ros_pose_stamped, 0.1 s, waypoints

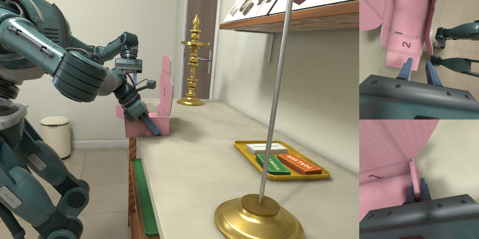R 452 -143 823, 64 0 -77, 0 -100 -1, 9. L 370 150 914, -1 -39 -92, -100 1 0, 35. Base. Camera 338 -1023 1096, 21 94 -25, 98 -20 6
right_pose: {position: {x: 0.4522, y: -0.1427, z: 0.8227}, orientation: {x: -0.941, y: 0.003, z: -0.338, w: 0.002}}
right_gripper: {position: 0.0089}
left_pose: {position: {x: 0.3696, y: 0.1501, z: 0.9143}, orientation: {x: 0.690, y: -0.697, z: 0.137, w: 0.141}}
left_gripper: {position: 0.0353}
base: {forward: 0.0000, left: 0.0000, turn_left: 0.000}

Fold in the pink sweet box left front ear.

right_pose: {position: {x: 0.4524, y: -0.1429, z: 0.8217}, orientation: {x: -0.941, y: 0.003, z: -0.337, w: 0.000}}
right_gripper: {position: 0.0000}
left_pose: {position: {x: 0.3558, y: 0.1491, z: 0.9099}, orientation: {x: 0.699, y: -0.705, z: 0.085, w: 0.090}}
base: {forward: 0.0000, left: 0.0002, turn_left: 0.000}
